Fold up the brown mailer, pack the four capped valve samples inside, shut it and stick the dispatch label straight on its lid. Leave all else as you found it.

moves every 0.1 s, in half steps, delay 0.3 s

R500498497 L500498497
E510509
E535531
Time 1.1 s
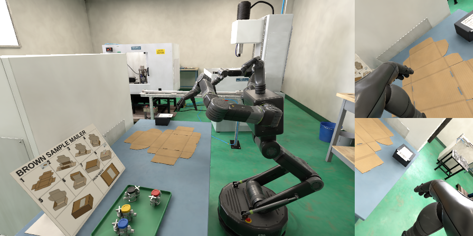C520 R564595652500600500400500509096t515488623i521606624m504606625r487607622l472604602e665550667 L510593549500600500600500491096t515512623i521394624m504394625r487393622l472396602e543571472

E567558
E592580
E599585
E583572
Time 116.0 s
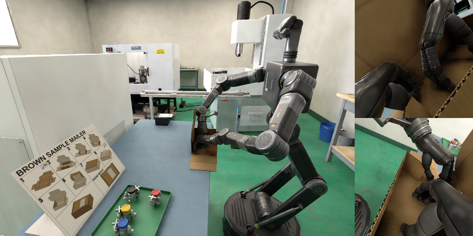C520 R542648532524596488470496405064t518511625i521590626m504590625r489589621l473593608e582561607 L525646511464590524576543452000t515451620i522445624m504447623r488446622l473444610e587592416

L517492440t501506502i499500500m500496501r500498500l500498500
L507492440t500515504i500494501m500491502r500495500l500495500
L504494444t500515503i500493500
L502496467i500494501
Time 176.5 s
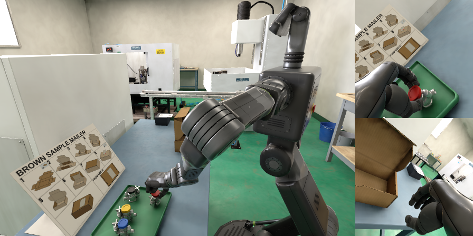C520 R560617553472594520422465552021t515529624i521564625m504565626r487566621l472567609e669570554 L471638405478597513583526451025t515474624i524436625m507433625r490460563l479461557e512537338

L502410506t502477492i498510497m500513495r500499497l500500498
L516422531500498500500t502474491i498511497m500514495l500500498
L532450557500496500500t502471490i498513496m500515494r500499498l500499498
L546478576t502471489m500516494r500499498
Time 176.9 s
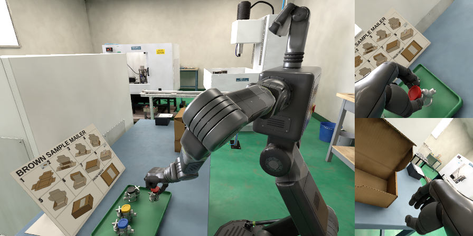C520 R560617553472594520422465552021t515529624i521564625m504565626r487566621l472567609e669570554 L471627405478597513583526451023t516473624i524436625m506433625r490460560l479460554e514525337

L549490587500496500500l500499499
L553496591500496500500r499499499l500499499
L553496591500496500500
L554494593500496500500
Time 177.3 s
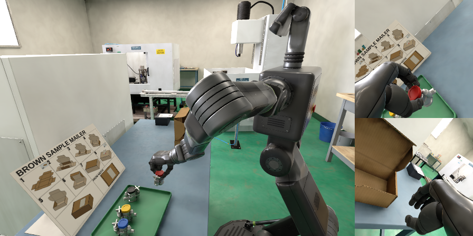C520 R561617553472594520422465552021t515529624i521564625m504565626r487566621l472567609e669570554 L478618417477597513584526453023t516473624i524437625m506433625r490459557l479459552e512532338

L554494593500496500500m499516493r500498499
L554494593500496500500
L554496593500496500500
L553496591500496500500e501622614
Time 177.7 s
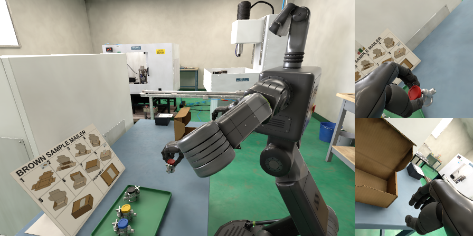C520 R560617553472594520422465552021t515529624i521564625m504565626r487566621l472567609e669570554 L489617437477597512586526456023t516473624i524437625m506433625r490458556l478459551e509562345

L553494591500496500500e506604625
L553494591500496500500e513586630
L553494591500496500500e518570631
L553494591500496500500e523554630
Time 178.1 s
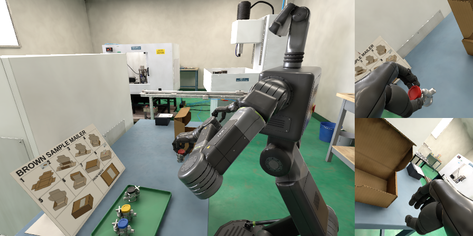C520 R560617553472594519422466552021t515529624i521564625m504565626r487566621l472567609e669570554 L501617456477597511587526459023t516473624i524437625m506433625r490457556l478459551e510589369

L553496591e527540626
L543496595500498500500e528526617
L532498598e527514610
L524498600e526504603
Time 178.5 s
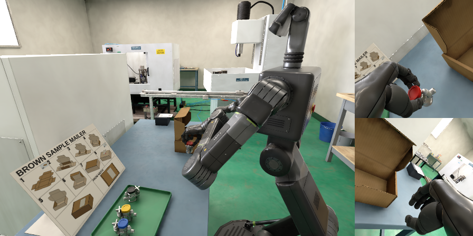C520 R561617554472594519422466552021t515529624i521564625m504565626r487566621l472567609e669570554 L512616476476597510588526461023t516473624i524437625m506433625r490457556l478459551e514602396

L522498601e527498598
L521496600503504500500e525490589
L518496600503508500500
L518498600502510499500
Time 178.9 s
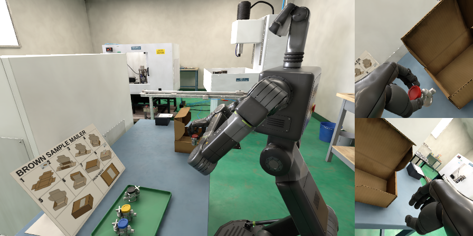C520 R561617554472594519422466552021t515529624i521564625m504565626r487566621l472567609e669570554 L519616497476597509589525462023t516473624i524437625m505433625r490457556l478459551e520603419

L518498600502512499500
L519498601503514500500e512462573
L517498601503514500500e493440576
L515498599502514499500e489426577
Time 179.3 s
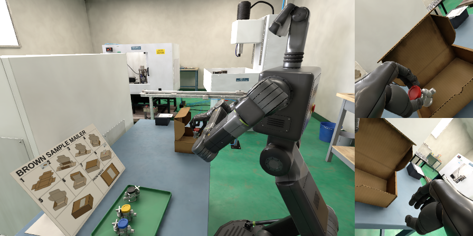C520 R561617554472594519422466552021t515529624i521564625m504565626r487566621l472567609e669570554 L524616519477597511587525457023t516473624i524437625m505433625r490457556l478459551e526600436

L516498594502514499500e496426574
L509496558e502452546
Le500482516
L499498496
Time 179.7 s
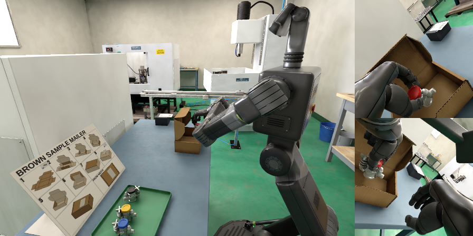C520 R560617554472594519422466552021t515529624i521564625m504565626r487566621l472567609e669570554 L528616541478597513582526449023t516473624i524437625m505433625r490457556l478459551e526585452

hold
hold
hold
Lt501471489
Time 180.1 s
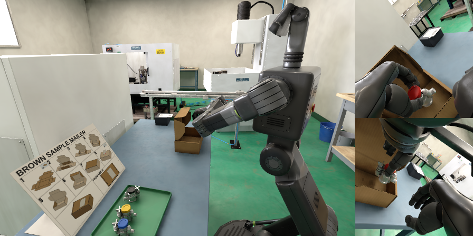C520 R560617554472594519422466552021t515529624i521564625m504565626r487566621l472567609e669570554 L529616546478597514581526447023t516473624i524437625m505433625r490457556l478459551e525583454

hold
L499496496
hold
hold
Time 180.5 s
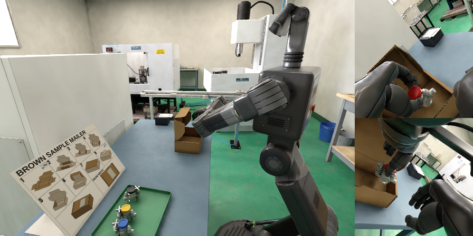C520 R560617554471594519422466552021t515529624i521564625m504565626r487566621l472567609e669570554 L529616546478597514581526447023t516473624i524437625m505433625r490457556l478459551e525583454

L500498497
L484514493e486494496
L454544486e462484482
L431564492e457472486
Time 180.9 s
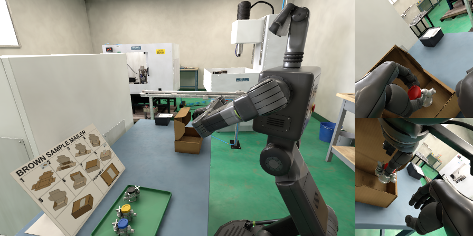C520 R560617554472594519422466552021t515529624i521564625m504565626r487566621l472567609e669570554 L529616546479597514581526447023t515473624i524437625m505433625r490457556l478459551e525583454

L428570513e481472505
L444558526e508490516
L465548524e518502516
L485536513
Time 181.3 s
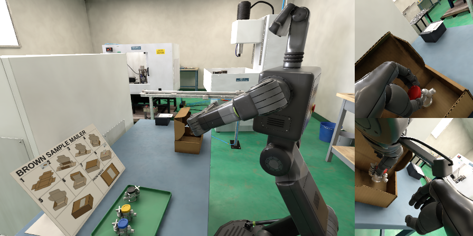C520 R560617554472594519422466552021t515529624i521564625m504565626r487566621l472567609e669570554 L516628546478597514581526447023t515473624i524437625m505433625r490457556l478459551e519579452

L494526502
L500516497t500485496i499506498m500509497
Lt501500500i500501500m500501500
Lt500501500i500499500m500499500
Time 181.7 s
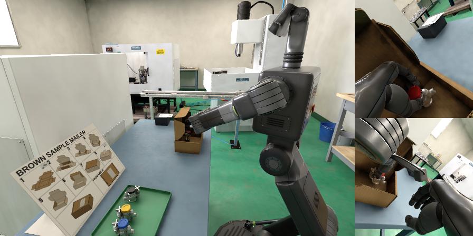C520 R561617554472594519422466552021t515529624i521564625m504565626r487566621l472567609e669570554 L511637550479597514581526447023t515473624i524437625m505433625r490457556l478459551e522580454

Lt500501500i500498500m500498500
Lt500501500i500498500m500498500
Lt500502500i500497500m500498500
Lt500506500i500493500m500494500r500502503l500500502
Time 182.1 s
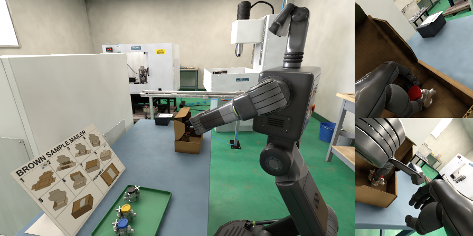C520 R560617554472594519422466552021t515529624i521564625m504565626r487566621l472567609e669570554 L511638550479597514581526447027t516475624i524435625m505431626r490457556l478459551e522580454

Lt500505500r500501503l500501503
Lt500503500m501498500r500502506l501502506
Li499498500
L500488497l500500503
